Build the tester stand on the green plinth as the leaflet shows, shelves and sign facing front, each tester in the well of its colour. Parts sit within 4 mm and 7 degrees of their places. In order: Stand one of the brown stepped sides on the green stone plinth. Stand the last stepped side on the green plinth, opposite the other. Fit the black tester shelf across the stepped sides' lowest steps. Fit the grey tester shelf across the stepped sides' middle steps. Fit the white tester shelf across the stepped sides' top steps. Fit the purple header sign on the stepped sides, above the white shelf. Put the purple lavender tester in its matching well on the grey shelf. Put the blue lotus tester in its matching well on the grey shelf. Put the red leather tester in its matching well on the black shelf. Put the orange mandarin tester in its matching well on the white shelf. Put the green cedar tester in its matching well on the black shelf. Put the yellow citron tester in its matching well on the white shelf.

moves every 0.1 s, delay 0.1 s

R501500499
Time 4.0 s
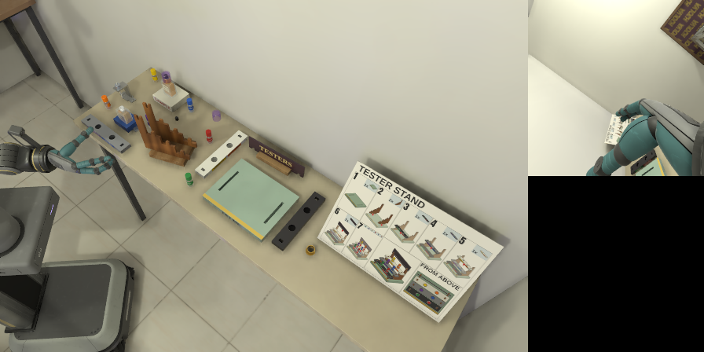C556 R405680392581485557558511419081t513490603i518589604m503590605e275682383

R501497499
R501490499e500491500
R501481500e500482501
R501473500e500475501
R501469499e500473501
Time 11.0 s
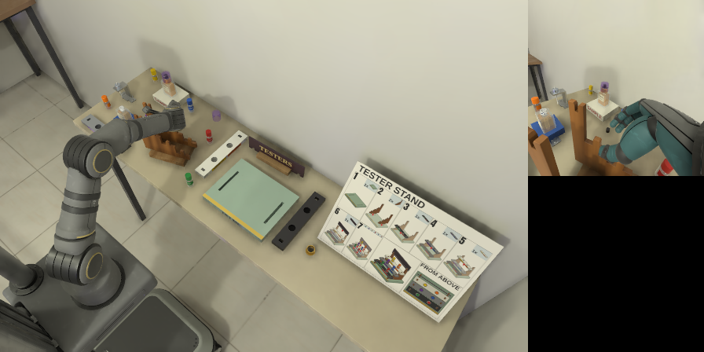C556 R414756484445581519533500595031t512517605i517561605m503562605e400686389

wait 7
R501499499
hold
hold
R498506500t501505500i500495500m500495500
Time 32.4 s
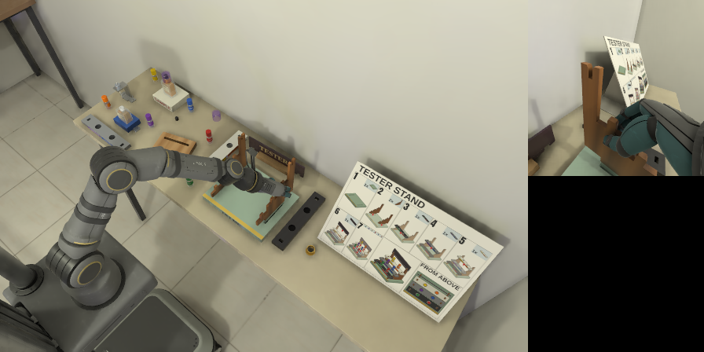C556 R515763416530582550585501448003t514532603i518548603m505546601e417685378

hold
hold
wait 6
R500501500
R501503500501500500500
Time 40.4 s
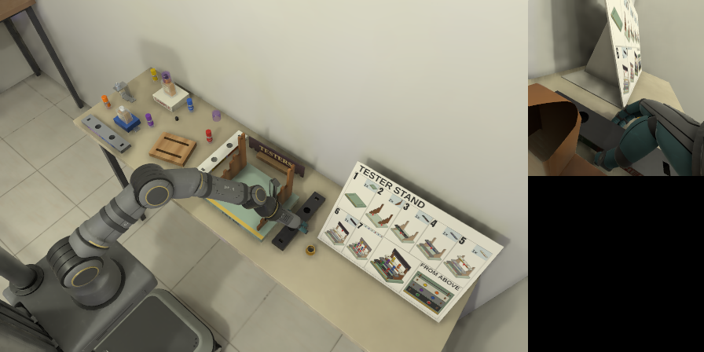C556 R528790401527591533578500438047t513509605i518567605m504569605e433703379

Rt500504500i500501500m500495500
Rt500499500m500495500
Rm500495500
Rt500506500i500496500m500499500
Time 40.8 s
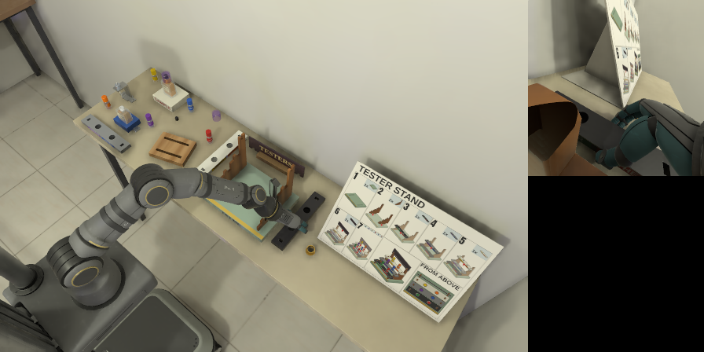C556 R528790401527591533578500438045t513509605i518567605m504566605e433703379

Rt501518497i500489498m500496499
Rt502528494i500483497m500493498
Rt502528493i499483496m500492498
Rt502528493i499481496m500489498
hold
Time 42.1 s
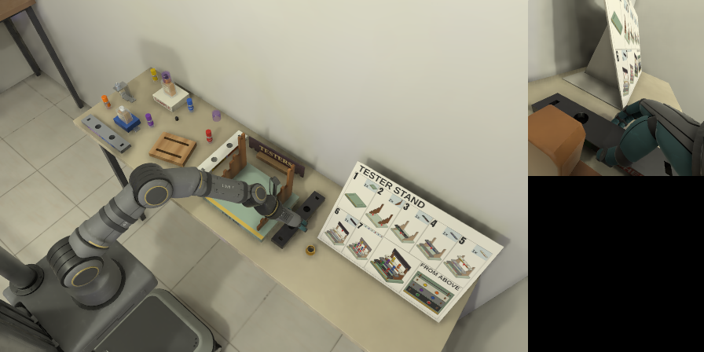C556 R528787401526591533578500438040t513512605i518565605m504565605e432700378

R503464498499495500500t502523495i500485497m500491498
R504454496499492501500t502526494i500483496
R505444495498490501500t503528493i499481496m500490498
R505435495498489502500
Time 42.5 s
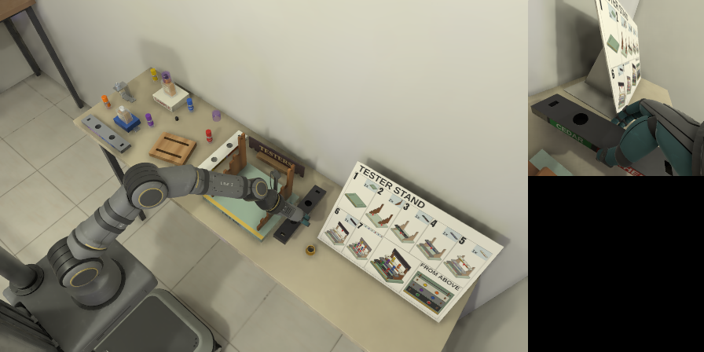C556 R529774400524591533582500443040t512512605i518565605m504565605e431692371

R504430496498488502500
R501427497498486502500
R497427499497485502500e492479468
R491429501497483503500
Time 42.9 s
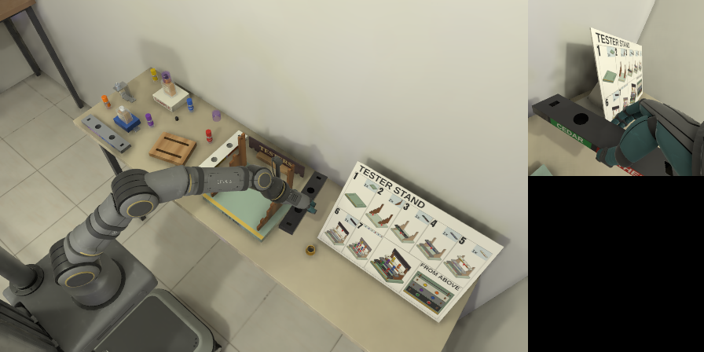C556 R529748399516593534590500457040t513512605i517565606m503565605e429684360

R486431503497482503500
R480437505498479503500
R473444508499476503500
R467458511500473503500
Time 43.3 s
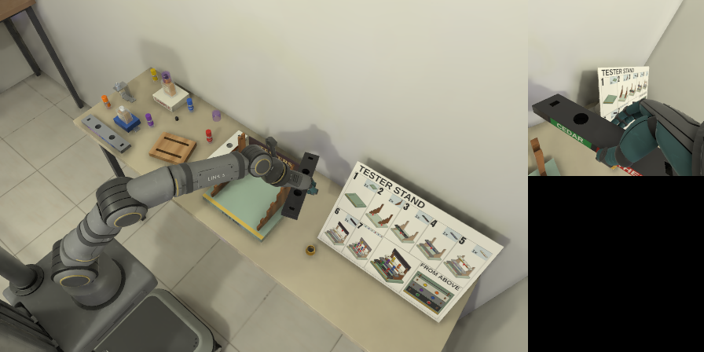C556 R524729400507594534597502475040t513512605i517565606m503565605e425678352

R462473513501471503500
R459491514501470502500
R458507514502470502500
R459521513503471501500
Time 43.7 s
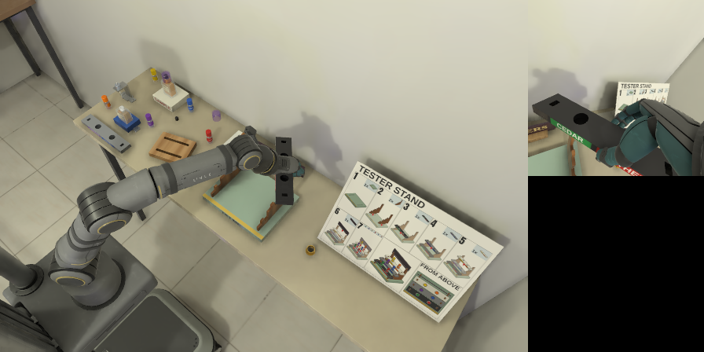C556 R509721405491594534599505513040t513512605i517565606m503565605e419673346

R461532511504473501500
R464542510504474501500
R466549509504475501500e509506478
R468555508503475500500e517512475
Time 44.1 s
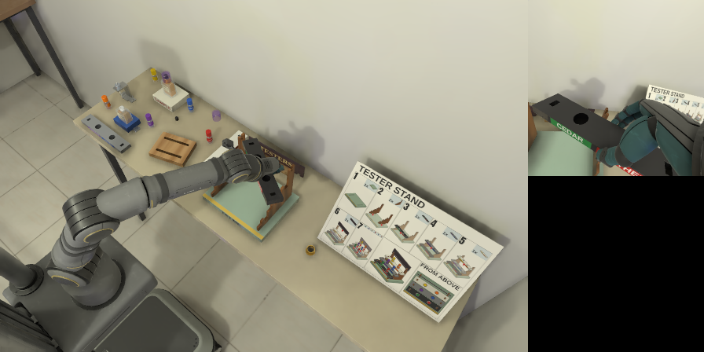C556 R498731408481592533592504539040t513512605i517565606m503565605e418673340

R471558506503476500500
R475560505503478499500t501528492
R478560504503479499500
R483556503503482499500
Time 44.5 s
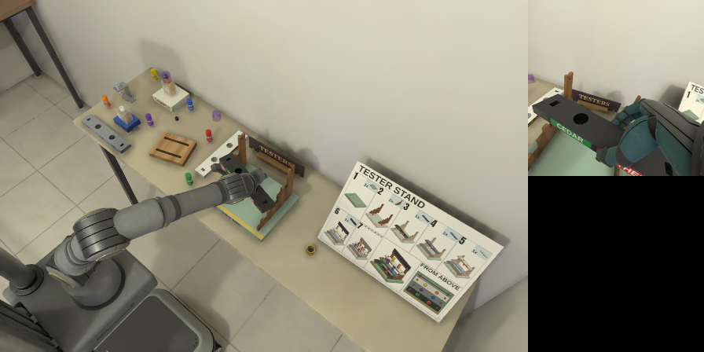C556 R488751410473592530578502563040t513512605i517565606m503565605e427680331

R487550502502484500500
R492539501501488500500
R495529501501491500500
R498517500
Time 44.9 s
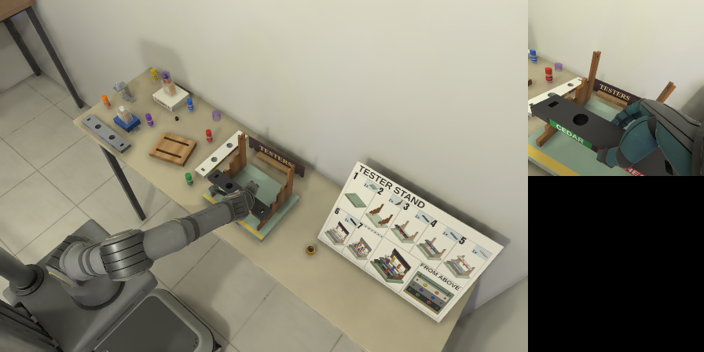C556 R483767411469591527565500576040t512512604i517565606m503565605e435689327

R499508500500497500500
hold
hold
hold
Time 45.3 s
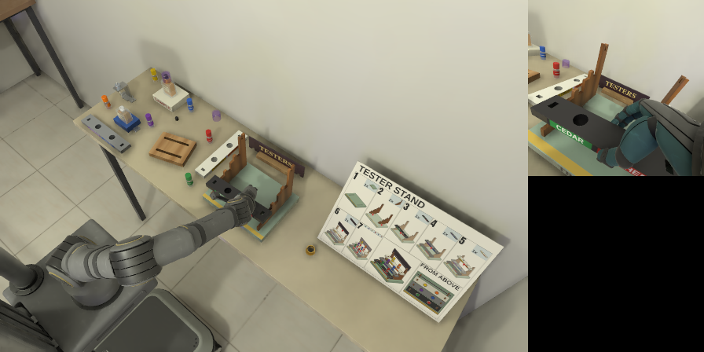C556 R483771411468591526562500578040t512512604i517565606m503565605e437691327

hold
hold
R501500500502501501500
R501502499504501503500t503528493m500489497
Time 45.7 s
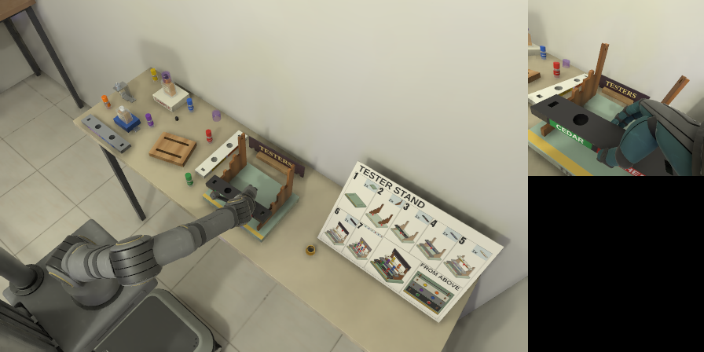C556 R483770411468591526563500578040t512512604i517565606m503565605e437691327

R501505499505501503500
R501507499504500503500
R501505499
R501503499501500501500
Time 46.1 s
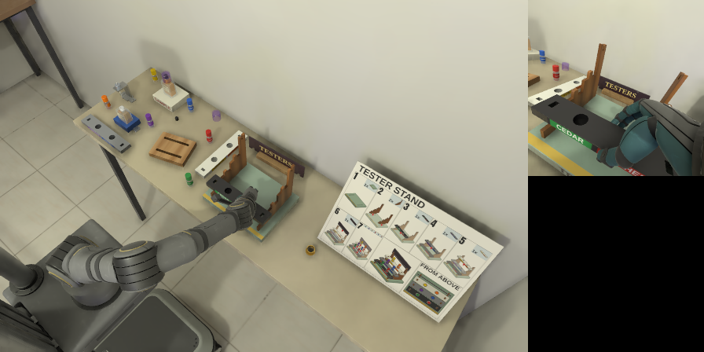C556 R483772411465589530563498578040t512512604i517565606m503565605e438695324

R500500500
hold
hold
hold
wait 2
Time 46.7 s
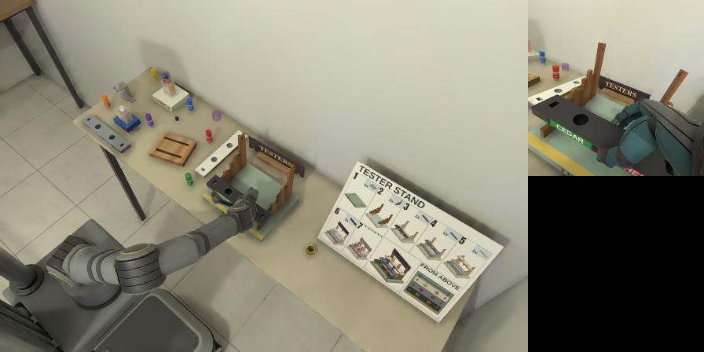C556 R483773411464588531563498577040t512512604i517565606m503565605e438695324

hold
R500500501
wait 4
R500500500500499500500
R500501500501499501500
R500503500
R501504500
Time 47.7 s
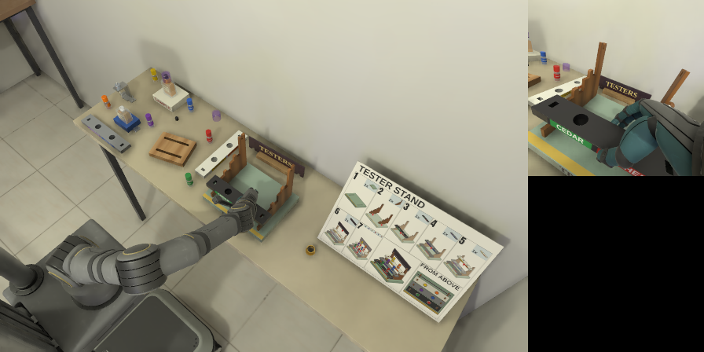C556 R483773411464588531563498578040t512512604i517565606m503565605e439696324

R500506500
R500506500
R500507500
R500507500
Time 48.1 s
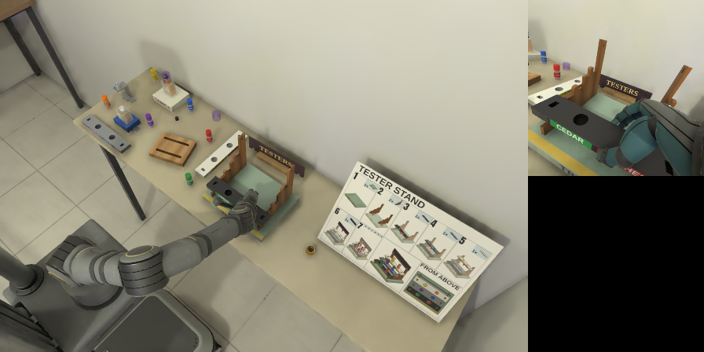C556 R483776411463588531563498578040t512512604i517565606m503565605e440697324

R500507500
R500506500
R500506500
R500506500
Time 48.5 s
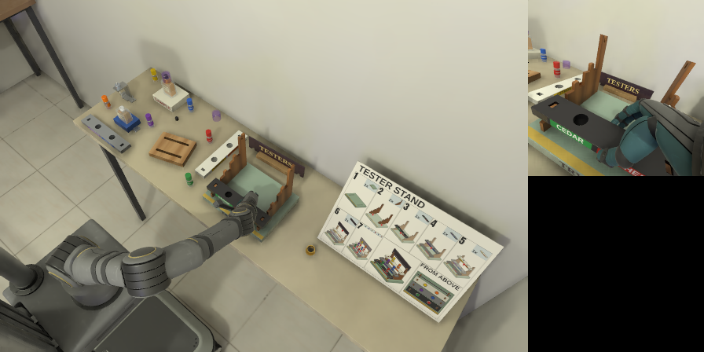C556 R483778411464588531563498578040t512512604i517565606m503565605e441699324

R500505500
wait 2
R500501500t504527494i500482496
Rt502513499i500491499m500495499
Rt499500500i499500500m500500501
Rt499499500i500501500m500501500
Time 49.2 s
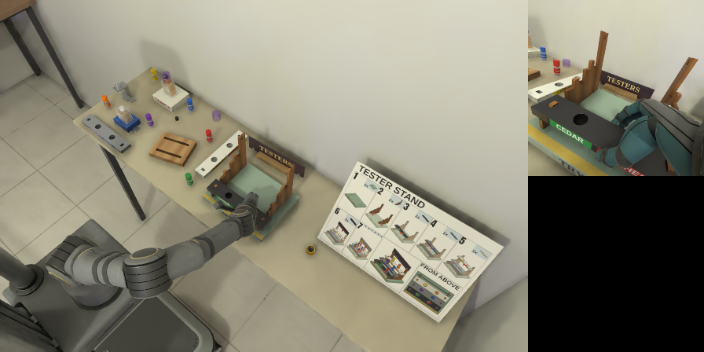C556 R483779411464588531562498578042t512511605i517565606m503565605e441700324

R500501500t500499500i500502500m500502500
Rt500498500i500502500m500502500
Rt500497500i500503500m500503500
Rt500492500i500508500m500508500
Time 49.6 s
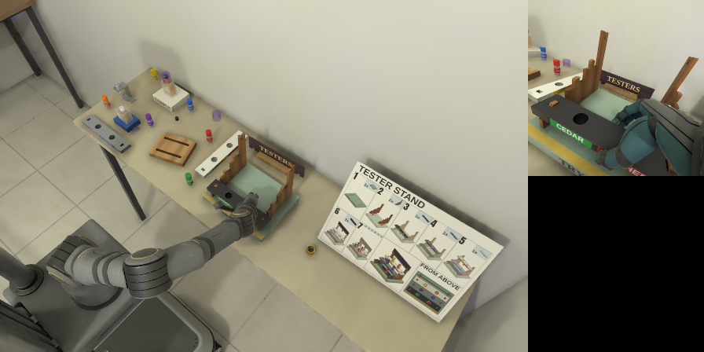C556 R483780410463588531563498578047t512509605i517568606m503568606e441700324

Rt500494500
Rt501496500m500505500
Rt501500500
Ri501500500
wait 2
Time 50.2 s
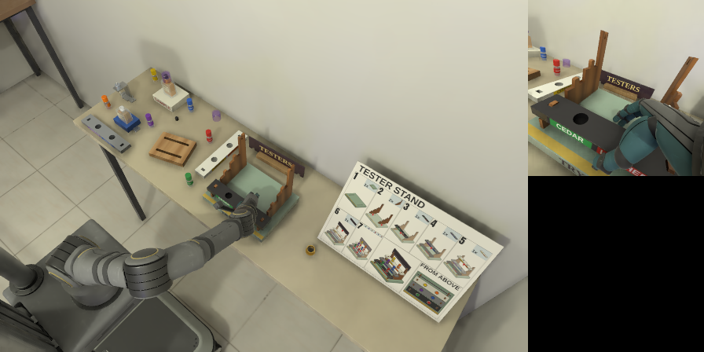C556 R483780410463588531563498578058t513504605i518575606m503575606e441700324

R501493500
R502486499
R503480498
R503479497
R503485498
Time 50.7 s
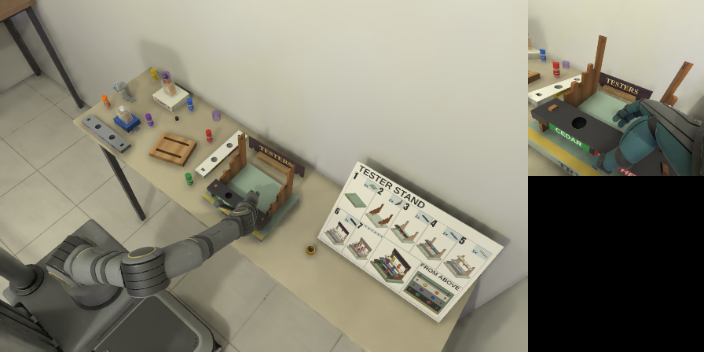C556 R484775410463588531563498578058t513504605i518575606m503575606e439697324

hold
hold
hold
hold
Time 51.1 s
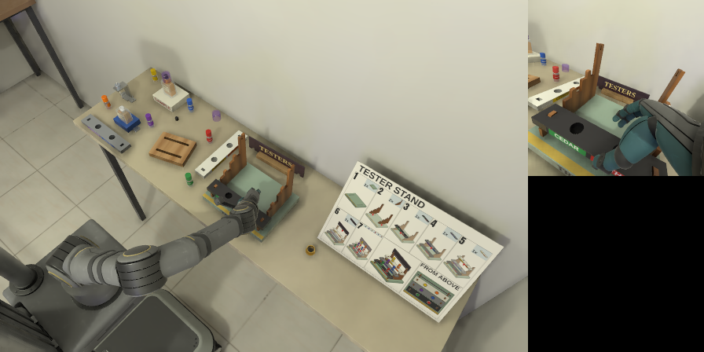C556 R484772410463588531563498578058t513504605i518575606m503575606e439696324

Ri500501500m501499500
Rt500497500i499504500m501490497
Rt500491500i497509500m501471483
Rt500487499i495512498m501465468
Rt500488499i496510498m501473464
hold
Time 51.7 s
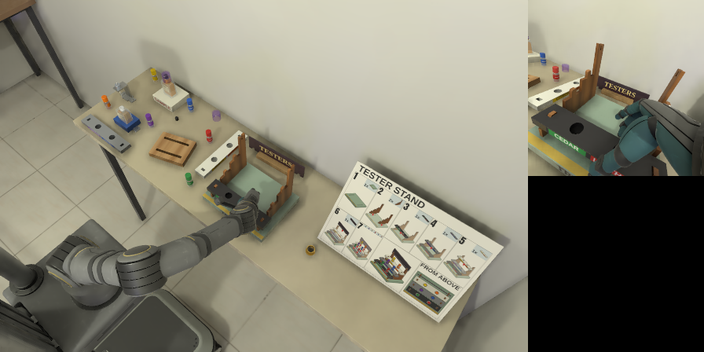C556 R484772410463588531563498578060t513491604i513588604m505538572e439696324

hold
Rm501499494
hold
R497498502500498499500t500507501i500495501m500500497
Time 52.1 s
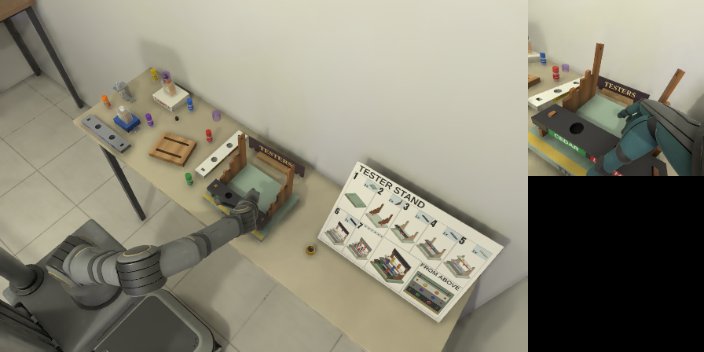C556 R484772410463588531563498578061t513489603i513589604m505536564e439696324

R492495505500496498500t500507502
R484490510499493496500
R475484517499491494500t500504501i500496501
R464479524499488493500t500501501i500496501
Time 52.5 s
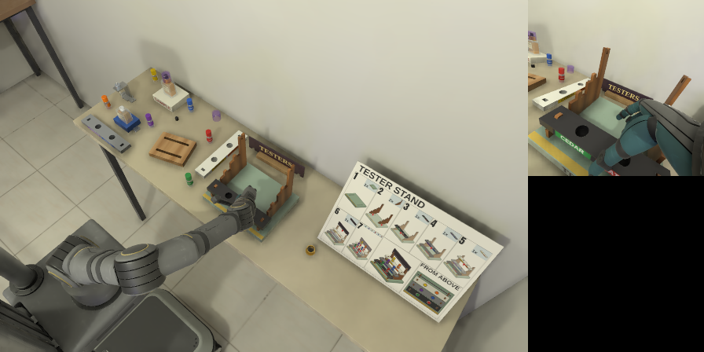C556 R480770412465589529557496582052t513496605i513584605m505536563e437693324

R455475530499486492500t500509502i500487502m500500498
R448474535499484492500t500501500i500499500m501500500
R444475538499484492500t500505501i500493501m500500499
R441479539499483492500t500514501i500485500m500500498
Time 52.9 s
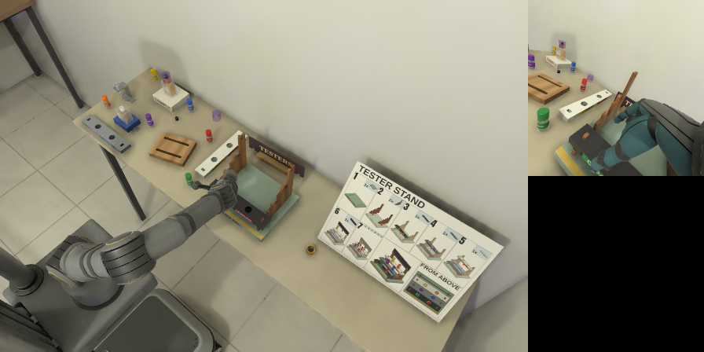C556 R464761423470593522542492591044t513501606i513577606m505536562e432686329

R440483539499483492500t500497499i500503499m500500501
R439487539499482491500t500503500i500498500m500501500
R439491539500481491500t500488497i500513498m500500502
R439496538500481491500t500494498
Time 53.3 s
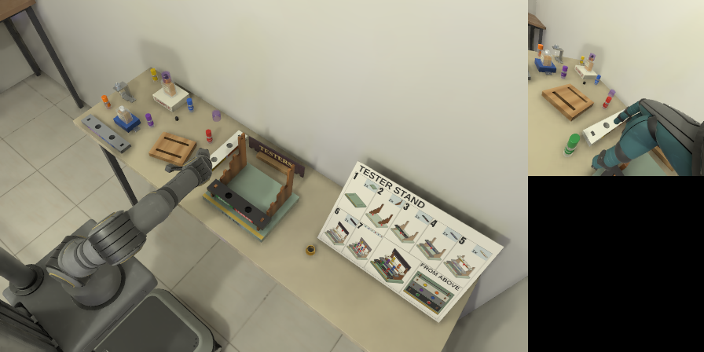C556 R441756437477596514518490598042t513502606i513576606m505537562e428680337

R439500537500481491500
R439504536501481490500
R438508535501481490500
R438511534502481490500
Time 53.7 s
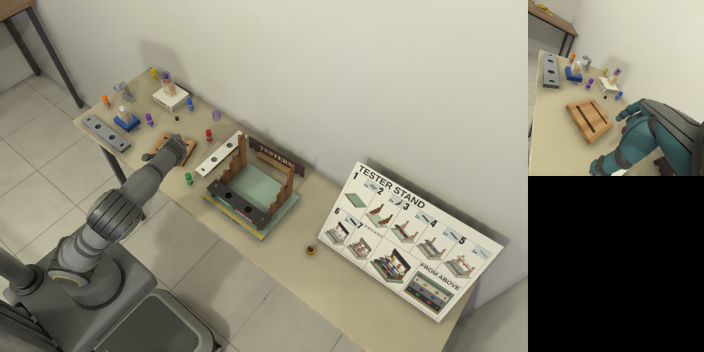C556 R420758449485598510495489599048t513498604i513581605m505536563e425678349

R438514533502481490500
R438516532502481490500
R438518530503481489500
R438519528503481489500
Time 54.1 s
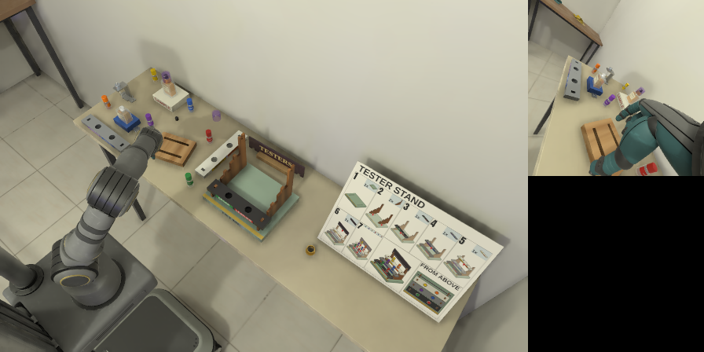C556 R402763459494599510475489596048t513498604i513581605m505536563e420678363

R438519527504481489500
R437520525504481489500
R436519524504482489500
R435518523504482488500
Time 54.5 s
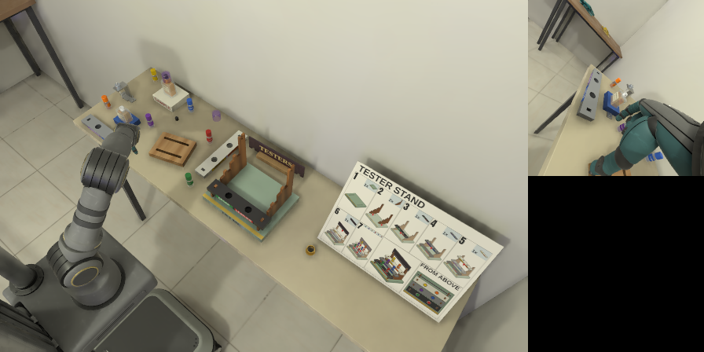C556 R381770468504599514453490588048t513498604i513581605m505536563e411681378

R434517522504482488500
R433514521504482488500
R433512520504483489500
R436509519504484489500
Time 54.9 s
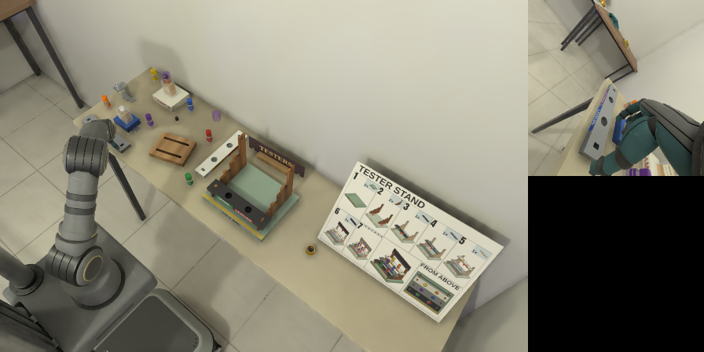C556 R357776477515597521433495574048t513498604i513581605m505536563e395685389

R442506517503486490500
R452503514502488492500
R464501512502491494500
R477500508
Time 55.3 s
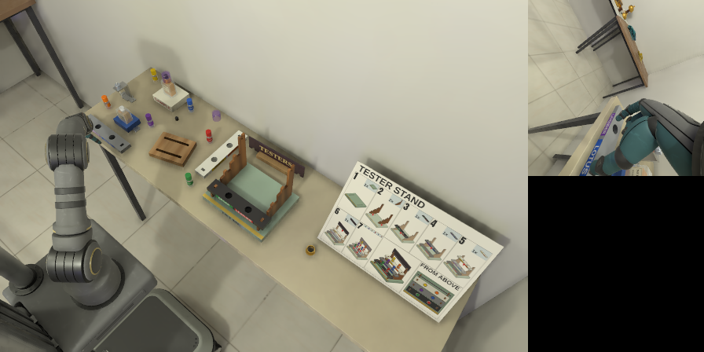C556 R341777482521594525423500564048t513498604i513581605m505536563e382690394

R488500504501497498500
hold
hold
hold
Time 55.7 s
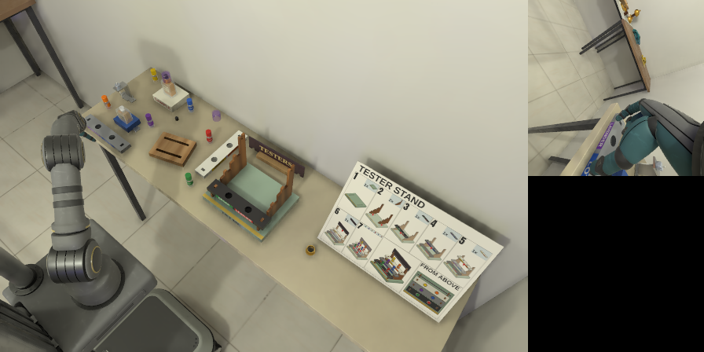C556 R339777482522594526422500563048t513498604i513581605m505536563e380692395

hold
hold
hold
R502498499
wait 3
B501500500
B510501500
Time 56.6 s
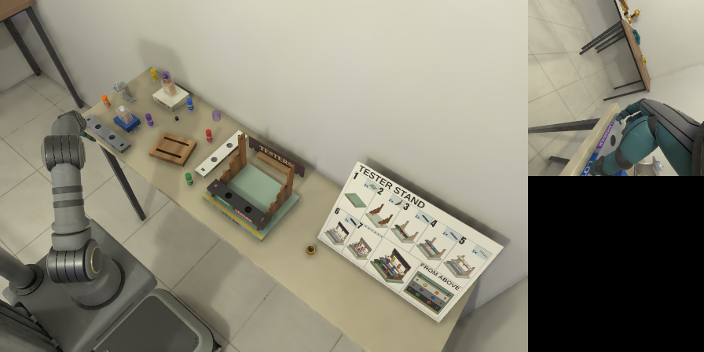C556 R339777482522594526422500563048t513498604i513581605m505536563e380691395

R501500500 B524501500
B535502501
B537502501
B528501500
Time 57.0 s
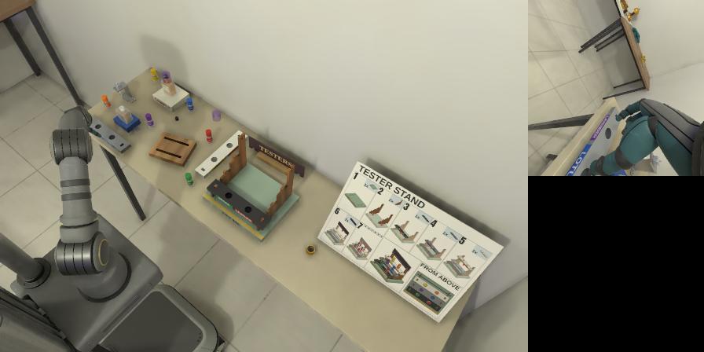C556 R346777491522594526422500563048t513498604i513581605m505536563e388692405

hold
hold
hold
hold
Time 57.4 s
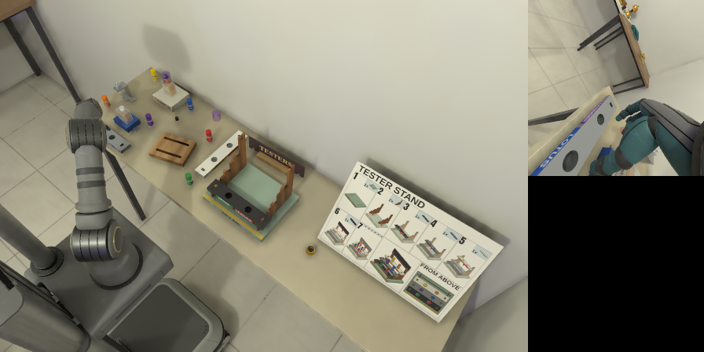C556 R348777495522594527422500563048t513498604i513581605m505536563e390692408

hold
hold
hold
R501507500
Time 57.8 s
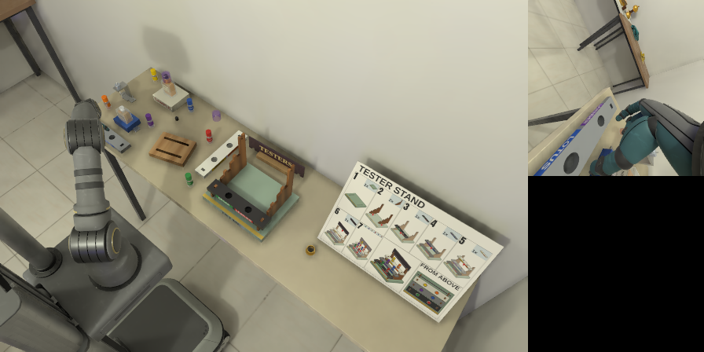C556 R348777495522594526422500563048t513498604i513581605m505536563e390692408

R502515501
R502523502
R502527502
R502527502
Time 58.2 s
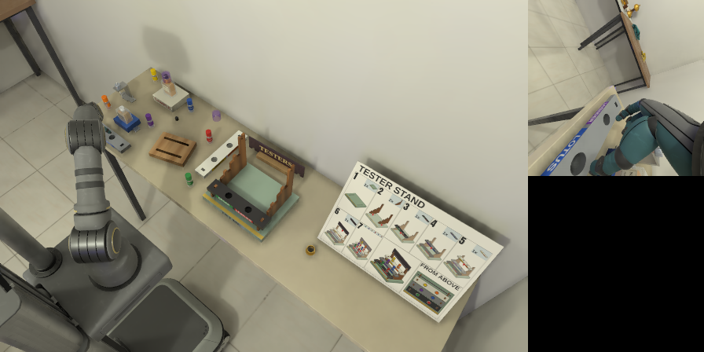C556 R349784496522594526422500563048t513498604i513581605m505536563e389695410

R502524501
R502516500
hold
hold
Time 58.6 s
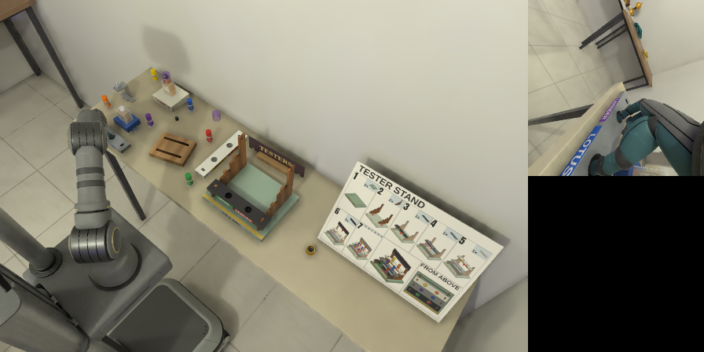C556 R349790496522594526422500563048t513498604i513581605m505536563e388699412

hold
R501499500
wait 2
Rt500506500i500493500
hold
Rt500506500i500493500
Rt500505500i500493500
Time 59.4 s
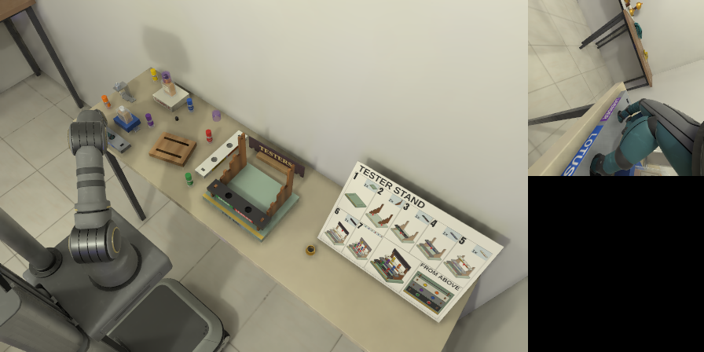C556 R349790496522594526422500563041t513503604i513575605m505536563e388699412

Rt500505500i500499500
Ri500494501
Rt500512500i500487500m500500498
Rt501519499i501478498m500500497
Rt501521498i502477497
Rt501522498m500500497
Rt501523498m500500497
hold
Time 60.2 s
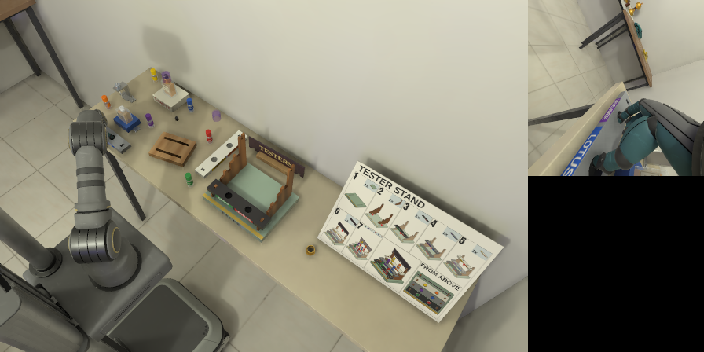C556 R349790496522594527422500563037t513505604i513572605m505537559e388699412

Rm500500497
hold
R501499500
R501494500m500500498
R501488500
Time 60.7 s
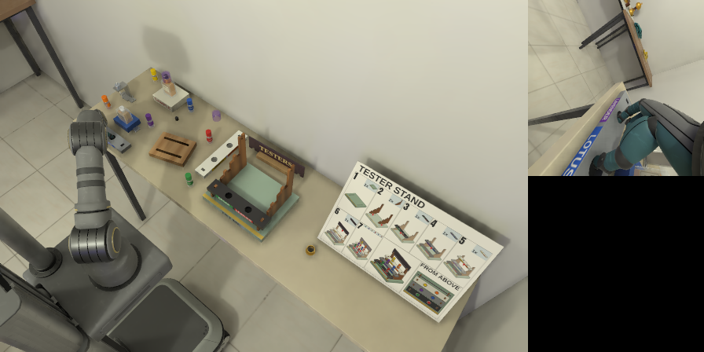C556 R349790496522594526422500563037t512505605i513572605m505537555e388698412

R501481500
R501476499m500501498
R505469496
R510462491499500499500
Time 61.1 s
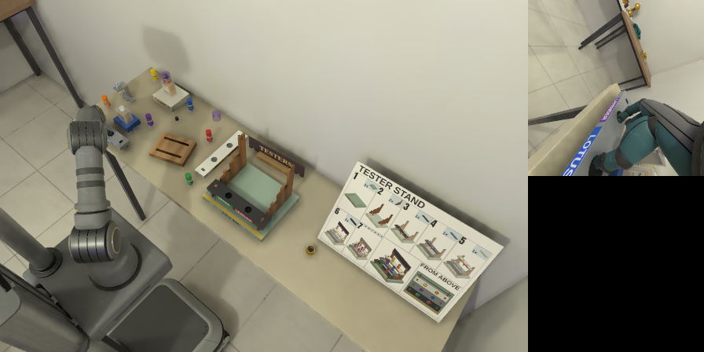C556 R349783496522594526422500563037t512505605i513572605m505537553e390695410

R520455484497501498500
R530452476495502497500
R540452470494503496500
R547454466494503496500
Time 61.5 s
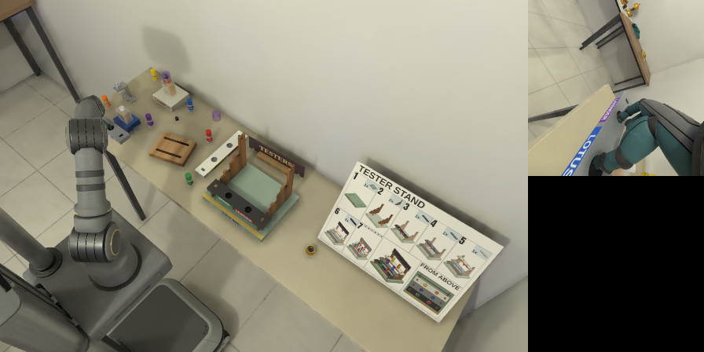C556 R358768489525594522423505564037t512505605i513572605m505538553e396683401

R553458464494503496500
R557462463494503496500
R560466463494503496500
R562470463495503496500
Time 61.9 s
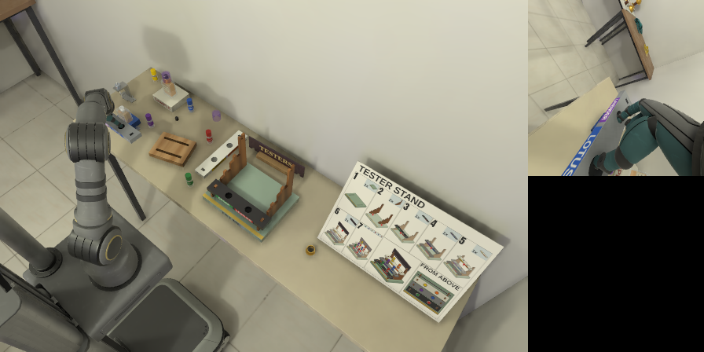C556 R379753476531594515427513567037t512505605i513572605m505538553e404673386

R564474463495502496500
R566478463496502497500
R566482464497501498500
R566485465497501499500t503522498
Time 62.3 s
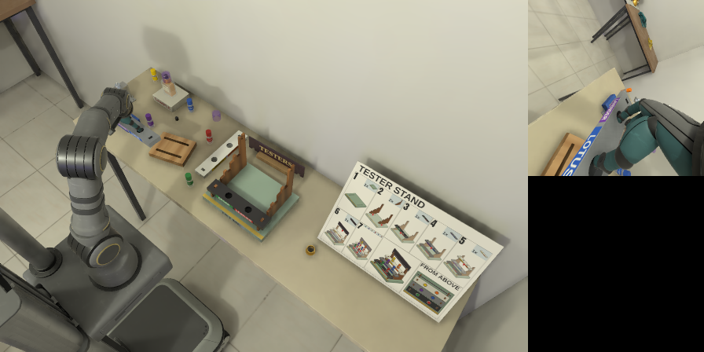C556 R398747465534593511428518567037t512505605i513572605m505538553e405668372

R567488465498500499500
R568491465
R570493466500500500500
R571496466501500501500
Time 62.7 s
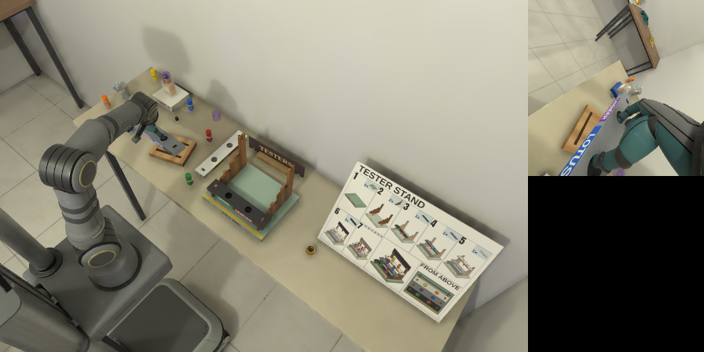C556 R420744453534593510428519567037t514505605i513572605m505538553e401666364

R572498466502499502500
R572501466503498502500
R572504467504498502500t500523497
R571507467504498503500
